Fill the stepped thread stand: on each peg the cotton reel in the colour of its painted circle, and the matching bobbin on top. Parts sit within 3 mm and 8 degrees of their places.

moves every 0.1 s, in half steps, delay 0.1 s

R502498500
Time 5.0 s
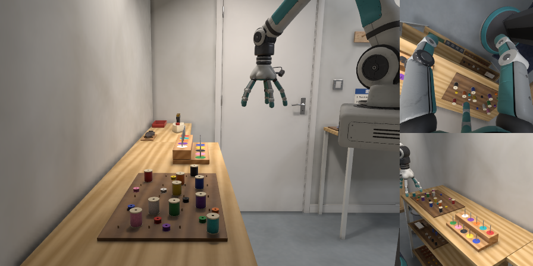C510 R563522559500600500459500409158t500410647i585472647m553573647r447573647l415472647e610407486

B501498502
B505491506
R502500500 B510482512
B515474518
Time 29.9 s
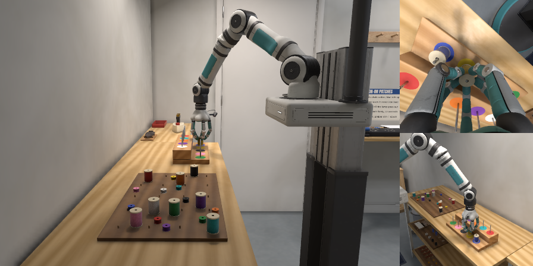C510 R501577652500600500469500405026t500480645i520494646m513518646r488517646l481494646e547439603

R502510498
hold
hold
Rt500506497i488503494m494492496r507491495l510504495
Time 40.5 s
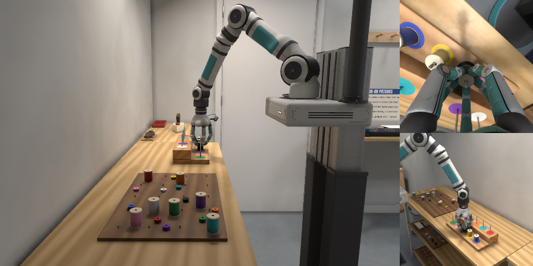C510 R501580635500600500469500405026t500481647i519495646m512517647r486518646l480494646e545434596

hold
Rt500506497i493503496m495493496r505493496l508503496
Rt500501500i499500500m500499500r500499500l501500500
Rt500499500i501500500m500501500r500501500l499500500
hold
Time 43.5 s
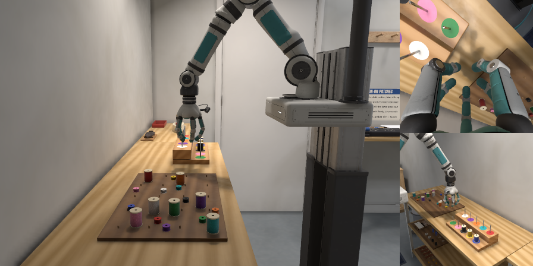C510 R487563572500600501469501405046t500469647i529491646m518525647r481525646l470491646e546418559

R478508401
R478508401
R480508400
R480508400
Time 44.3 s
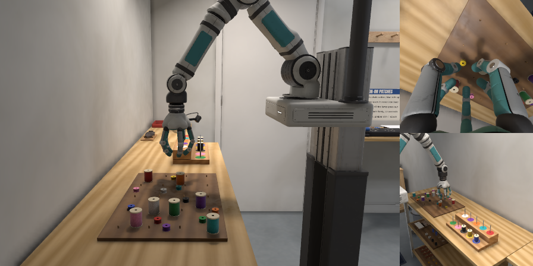C510 R478567526500600501469501405046t500469647i529491646m518525647r481525646l470491646e539425537

R478508401
R480508400
R480506400
R478506401
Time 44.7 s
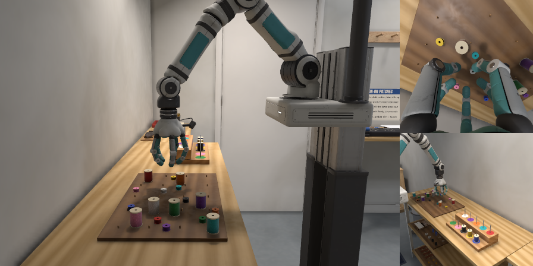C510 R473569503500600501469501405046t500469647i529491646m518525647r481525646l470491646e535431525

R478508401
R480508400
R480506402
R480506402
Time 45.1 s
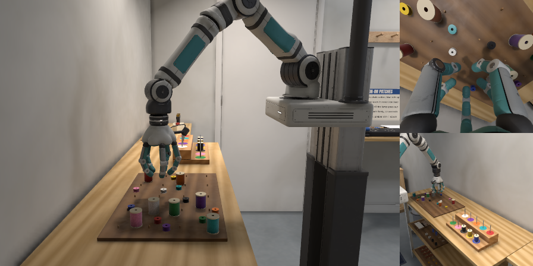C510 R467571480500600501469501405046t500469647i529491646m518525647r481525646l470491646e533440514

R478508401
R478508401
R480508400
R482506406
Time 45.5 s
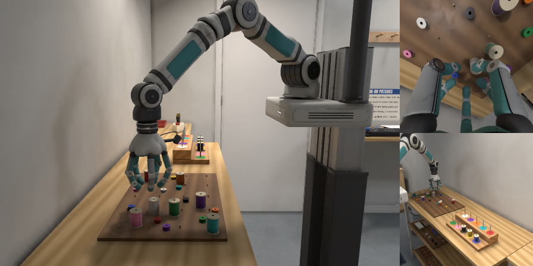C510 R462573457500600501469501405046t500469647i529491646m518525647r481525646l470491646e531453503

R482506418
R487510440
R493514464
R498510482
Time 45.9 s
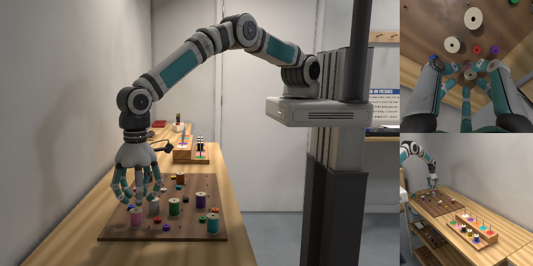C510 R459576440500600501469501405046t500469647i529491646m518525647r481525646l470491646e530466497

R500504494
hold
hold
hold
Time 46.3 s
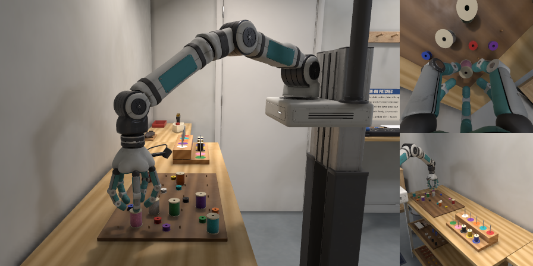C510 R458577439500600500469500405046t500469647i529491646m518525647r481525646l470491646e529468496

hold
R502496504
R504496506
R504496506
R502496504
hold
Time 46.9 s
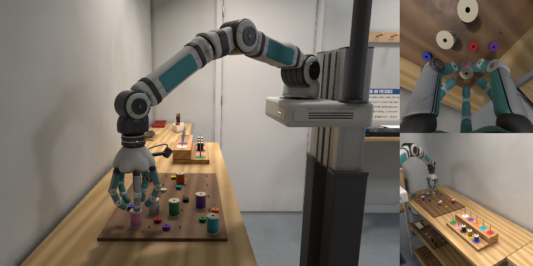C510 R459577439500600500469500405046t500469647i529491646m518525647r481525646l470491646e529467496

hold
R502516502t500502500i499500500m499498500r501499500l501500500
R502532502t500505500i496501500m497496500r503496500l504501500
R502530502m497496500
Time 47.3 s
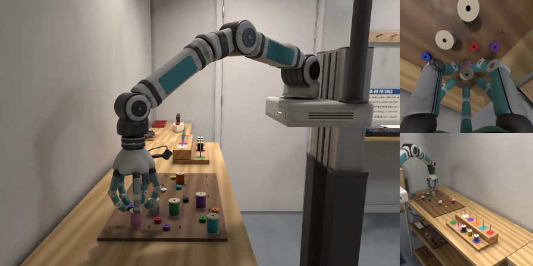C510 R459581439500600500469500405043t500471647i528491646m517523647r482524647l471491646e529470496

R502518502t500505500i496501500m497496500r503496500l504501500
R504508502t500505500i496501500m497495500r503496500l504501500
Rt500505500i496501500m497495500r503496500l504501500
Rt500505500i496501500m496495499r503496500l504501500
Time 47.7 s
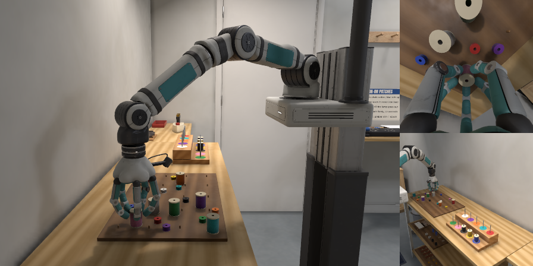C510 R459584439500600500469500405031t500477647i524492646m514518647r486520647l476492646e529472496

R502494502t500503500i496502500m498497499r503496500l504501500
R502478504t500500499i496502500m499500499r500500499l504501500
R502458506i496502500r500500499l504502500
R507438522t500502499i499500500m498498499r502498499l501500500
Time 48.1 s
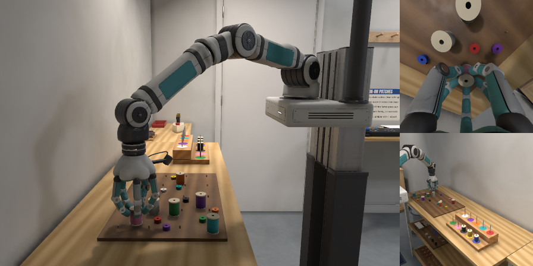C510 R459580439500600500469500405030t500477647i520494647m513518647r486519647l479493647e529468496

R511430542t500507498i494502497m495493497r506492497l506502497
R518438568t500511496i488504493m492488493r509488493l512504493
R524458591t500512494i485505491m490486491r511485491l515505491
R527476603i486505492
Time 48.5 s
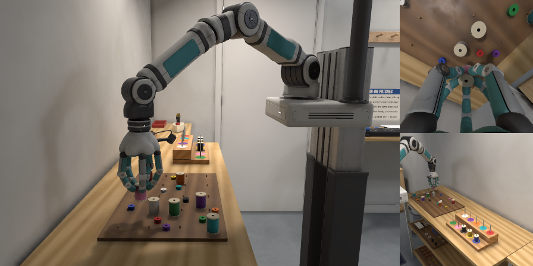C510 R462567454499600500469499405026t500480646i519494646m512517646r487518647l480494646e532449504

R529486603
R529492603r509486492l514504493
R527494605
R527494605
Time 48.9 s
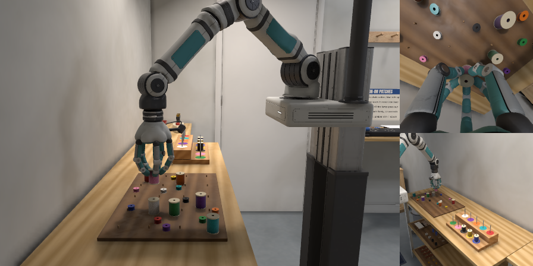C510 R467566477499600499469499405026t500480646i519494646m512517646r487518647l480494646e535436515

R529494605
R529494605
R527494605
R527494605
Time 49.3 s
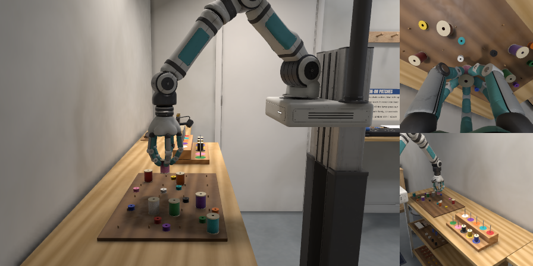C510 R473565500499600499469499405026t500480646i519494646m512517646r487518647l480494646e538428527

R529494605i488505493r509485491
R529494605
R527494605
R527494605
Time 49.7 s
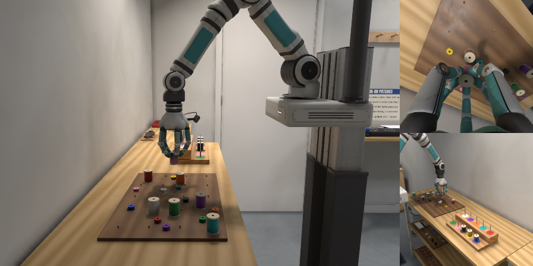C510 R479564524500600499469499405026t500480646i519494646m512517646r487518647l480494646e541422538

R529494605
R529494605
R527494605
R527494605
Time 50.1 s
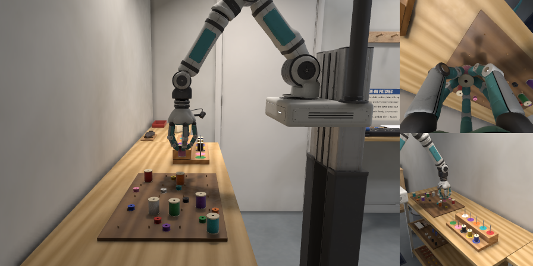C510 R484563547500600499469499405026t500480646i519494646m512517646r487518647l480494646e545418549

R529494603
R529494603
R527494605
R527494605
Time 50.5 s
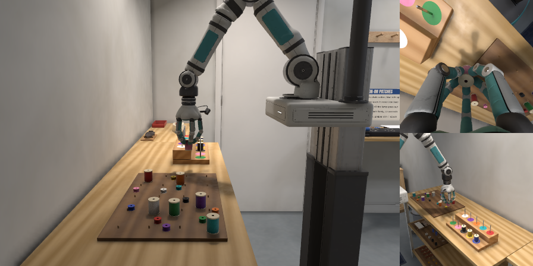C510 R490562570500600499469499405026t500480646i519494646m512517646r487518647l480494646e548417559

R529494605
R529494603
R527496603
R527496603t500512494i489505494r509484491l513504493
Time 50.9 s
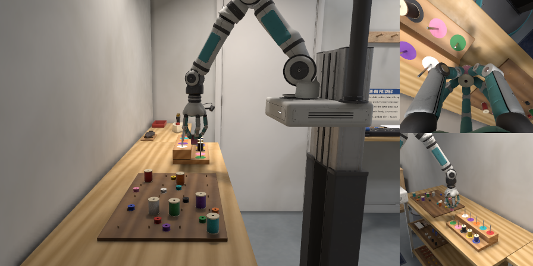C510 R495561594500600499469499405026t500480646i519494646m512517646r487518647l480494646e551417570

R527494603
R524496591
R520500576502498498500
R515506552
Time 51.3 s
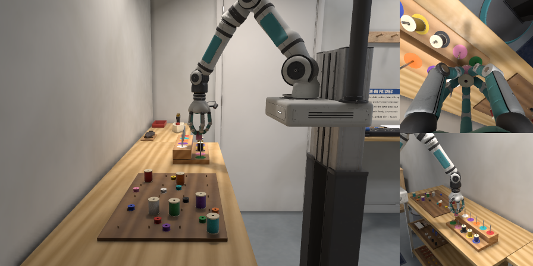C510 R500561614500600499470500405026t500480646i519494646m512517646r487517647l480494646e553419579

R511510530
R504506514
hold
hold
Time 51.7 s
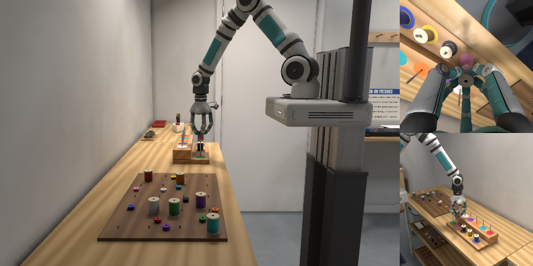C510 R501563619501600500470500405026t500480646i519494646m512517646r487517647l480494646e552420581

hold
hold
hold
R502500496
hold
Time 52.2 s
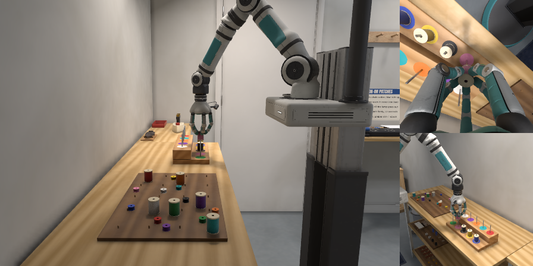C510 R501563618501600500470500405026t500480646i519494646m512517646r487517647l480494646e552420581

hold
hold
R504498498506490504500
R504498496512480506500
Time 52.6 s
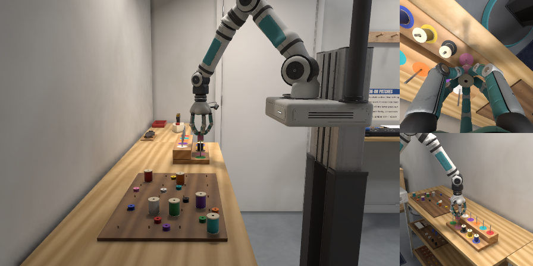C510 R501563618499600502473502404026t500480646i519494646m512517646r487517647l480494646e553420581

R504498496508486504500i490505495m492486492r510484490
hold
hold
hold
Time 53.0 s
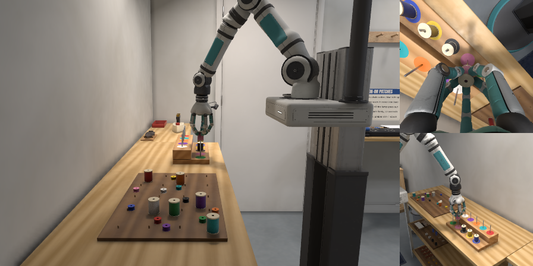C510 R501563618498600505479505402026t500480646i519494646m512517646r487517646l480494646e553419580

hold
R504498502
Rm491487492l512503494
hold
hold
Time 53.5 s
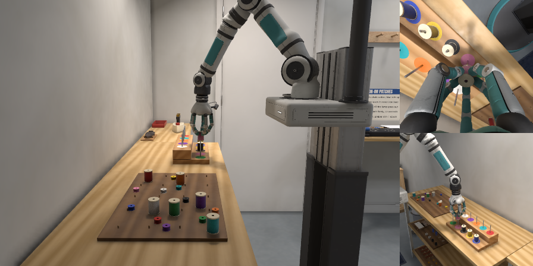C510 R501563618498600505479505402026t500480646i519494646m512517646r487517646l480493646e553419580

R502504500
R502512500
R502516500
R500518500
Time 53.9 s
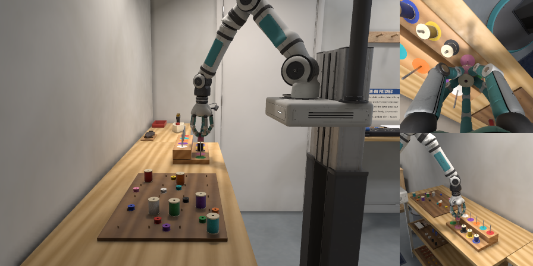C510 R501565618498600505479505402026t500480646i519494646m512517646r487517646l480493646e552420581

R500526500
R502534498
R502538498t500513493r509483490
R502540500
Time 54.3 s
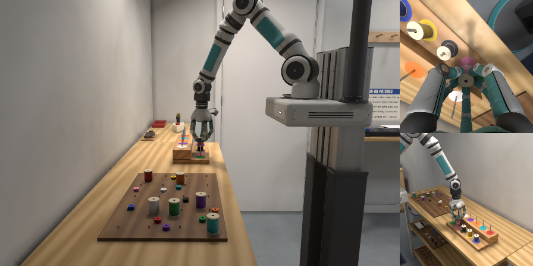C510 R501573618498600505479505402026t500480646i519494646m512517646r487517646l480493646e548425583

R504534500
R504526500
R502516500
R502510500
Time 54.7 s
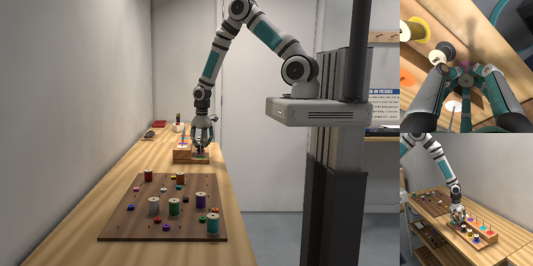C510 R501579618498600505479505402026t500480646i519494646m512517646r487517646l480493646e544429586

hold
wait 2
Rt500510495i493503496m494490494r508487492l509503496
Rt500503499i498501499m498496499r503495498l503501499
Rt500499500i501500500m500501500r499500500l499500500
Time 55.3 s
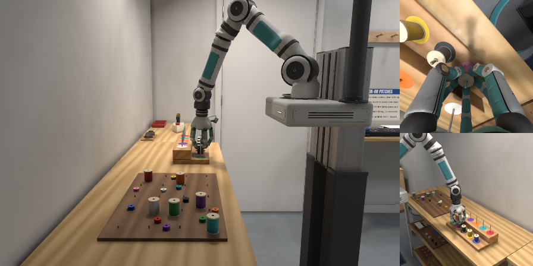C510 R501580618498600505479505402026t500479646i519494646m512517646r487518647l480493646e544429586

Rr499500500
Rt500499500i501500500m500501500r499500500
Rm501500500r500500499l500500499
Rt500497499i503499499m502502499r499502499l497499499
Rt500493499i507498499m505506499r496506499l493498499
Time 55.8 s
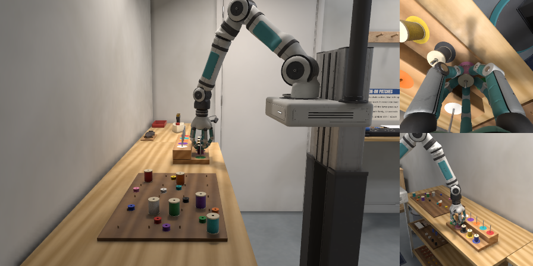C510 R501580618498600505479505402030t500477647i521493646m513519647r485519647l478493646e544429586

Rt500491500i508497501m505507500r495507500l492497501
Rt500494500i506498501r497505500l494498501
Rt500498501m502502501
Rl499500500
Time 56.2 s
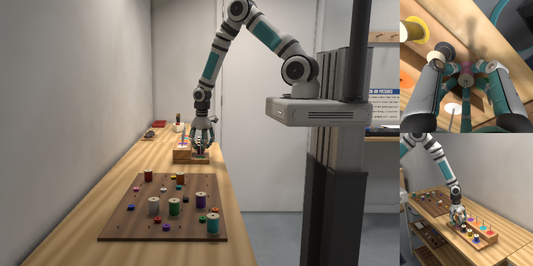C510 R501580618498600505479505402046t500469646i528491647m518525647r481525646l471490647e544429586

R502496498i501500500
R502480498
R502458496
R500440482494498498500
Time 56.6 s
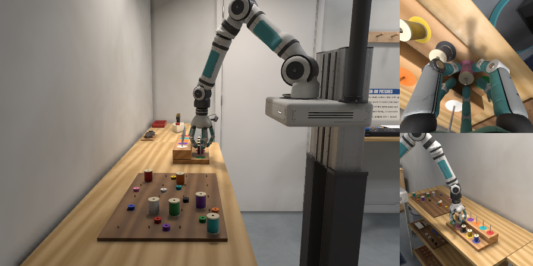C510 R501576618498600505479505402046t500469647i529491647m518525647r481525646l471490647e546426584

R495430460490500496500
R492444430492502496500
R490468404
R487490392
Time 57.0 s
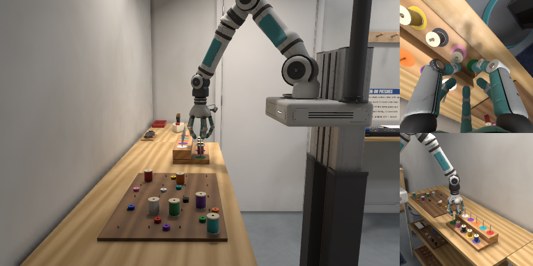C510 R499564603500600500478500402046t500469647i529491647m518525647r481525646l471490647e551418574

R487502392500502500500
R489506392
R489506392498502500500
R487506392
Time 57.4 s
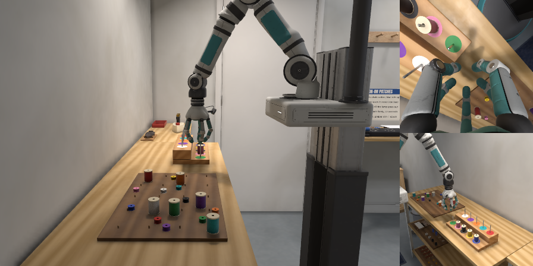C510 R497565579500600501477501403046t500469647i529491647m518525647r481525646l471490647e549417563

R487508392498502500500
R489508392
R489506392498502500500
R487506394498504502500
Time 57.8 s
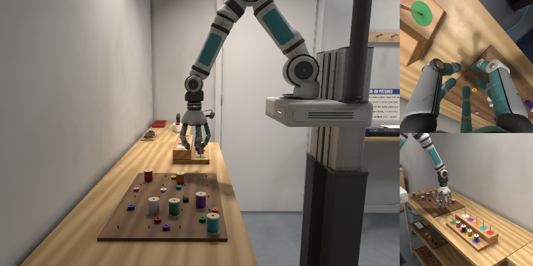C510 R494567554500600501476501403046t500469647i529491647m518525647r481525646l471490647e546417552

R487508394
R487508394498502500500
R487506392498502500500
R487508392498502500500
